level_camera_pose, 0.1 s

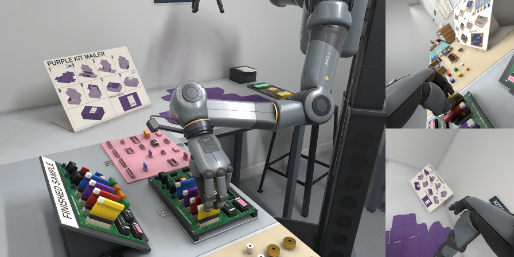R 65 103 1463, 0 100 0, -96 0 28, 96, tips 17 -13 122, 29 106 123, 6 107 125, -18 107 121. L 31 414 560, 4 99 -11, -45 12 88, 2, tips 17 -40 122, 25 -59 124, 6 -58 123, -14 -43 57. Base. Camera 1342, 0 41 91, 100 0 0
R516526616500600500404500528096t500500500i500500500m500500500r500500500 L508603390504599489455512588002t500500500i500500500m500500500r500500500 B500500500

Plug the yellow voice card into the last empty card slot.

R516526615500600500404500528096 L508606390505599490455511588000t502481492i499512496m500512495
